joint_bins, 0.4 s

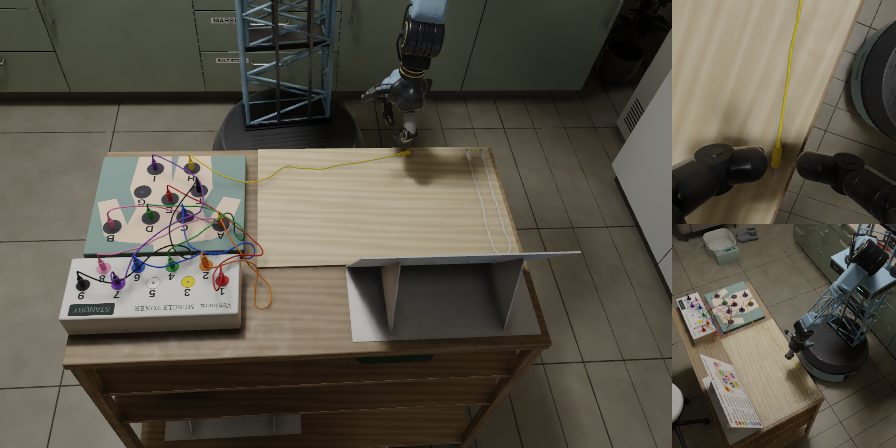R joints -42 53 -28 111 40 26 158, 635 176 896, 2 -11 -99, -98 -17 -1, 21, tips 0 -25 157, 30 124 158, 0 19 159, -30 122 160. Torso joints 653. Base. Camera 1691 -246 1970, -58 16 -80, 19 98 6

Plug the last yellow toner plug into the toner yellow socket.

142 132 145 122 144 127 126 36 128 130 128 128 128 128 128 128 128 128 129 127 128 128 128 128
